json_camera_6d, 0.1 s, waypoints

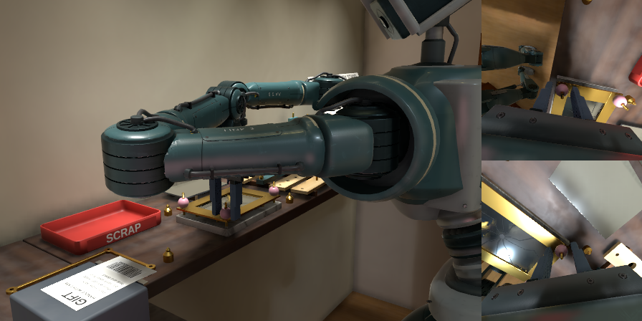R -17 51 1068, 2 97 23, -28 -22 94, 36. L -29 98 865, 1 97 24, -79 -13 59, 36. Base. Camera 1191, -2 -97 -23
{"right": {"position": [-0.017, 0.051, 1.068], "rotation": [-0.960, 0.079, -0.267, -0.278, -0.218, 0.935], "gripper": 0.036}, "left": {"position": [-0.029, 0.098, 0.865], "rotation": [-0.608, 0.196, -0.770, -0.794, -0.135, 0.593], "gripper": 0.036}, "base": [0.000, 0.000, 0.000]}

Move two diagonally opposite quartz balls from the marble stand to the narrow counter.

{"right": {"position": [-0.017, 0.050, 1.068], "rotation": [-0.960, 0.079, -0.267, -0.278, -0.218, 0.936], "gripper": 0.000}, "left": {"position": [-0.029, 0.097, 0.865], "rotation": [-0.608, 0.187, -0.772, -0.794, -0.132, 0.594], "gripper": 0.000}, "base": [0.000, 0.000, 0.000]}
